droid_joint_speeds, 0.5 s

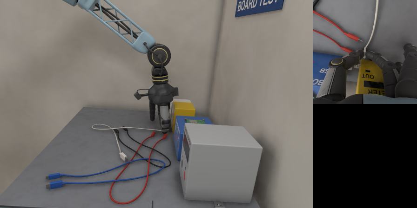R joints -18 81 -43 62 54 47 -93, 939 -48 24, 13 -8 -99, 42 91 -2, 2, tips 0 -14 176, 30 109 169, 0 11 178, -30 107 171. Torso joints 677. Camera 413 -744 378, 55 79 -29, 83 -55 7

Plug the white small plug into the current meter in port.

[-0.01, -0.03, 0.00, 0.03, -0.01, 0.00, -0.01, 1.00, 0.000, 0.004, -0.001, 0.000, -0.015, 0.009, 0.000, -0.005, -0.003, 0.000, -0.019, 0.009, 0.000]
